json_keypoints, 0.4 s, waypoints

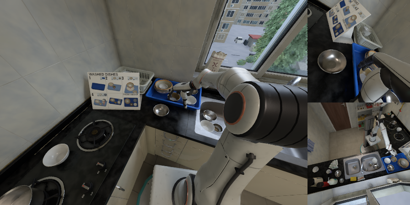R 612 59 919, 1 -1 -100, 66 75 -1, 133, tips 21 -11 177, 34 144 178, 9 144 178, -14 57 94, -30 55 85. Base. Camera 22 167 1480, 70 9 -71, 13 -99 0
{"arm": {"points": [611.5, 60.6, 1039.5, 561.8, 1.2, 919.9, 662.7, 116.8, 919.0], "thumb": [20.9, -10.9, 176.5], "index": [34.1, 143.7, 178.2], "middle": [9.1, 143.8, 178.2], "ring": [-14.0, 57.4, 93.8], "little": [-30.1, 55.4, 84.8]}, "base": [0.0, 0.0, 0.000]}

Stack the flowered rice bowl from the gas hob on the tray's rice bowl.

{"arm": {"points": [522.1, 185.4, 1044.5, 487.5, 116.0, 925.0, 557.8, 252.6, 924.1], "thumb": [20.9, -11.0, 176.5], "index": [34.1, 143.7, 178.1], "middle": [9.1, 144.1, 178.2], "ring": [-14.2, 57.5, 93.2], "little": [-30.3, 56.2, 84.1]}, "base": [-0.2, -0.1, 0.000]}
